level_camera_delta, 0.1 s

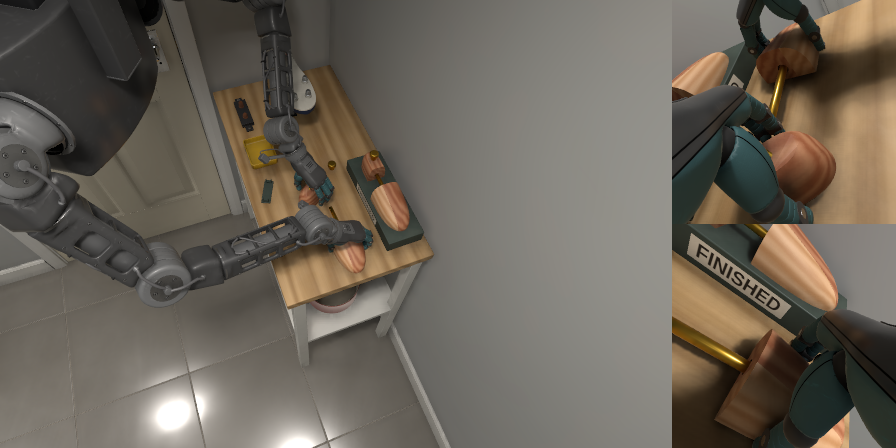R 75 1087 559, 0 100 0, 93 0 36, 79, tips 15 0 124, 21 94 125, 4 93 126, -12 91 122. L -33 1082 719, 0 100 0, -82 0 57, 69, tips 15 -4 125, 21 -89 126, 4 -88 125, -13 -89 121. Base. Camera 1108, 3 87 50, 100 -4 0

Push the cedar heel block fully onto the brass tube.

R500499500500500500485t501532498i499481500m501490499r500496500 L500500500500500500494t500497500i500504500m500505500r500505500 B500500500
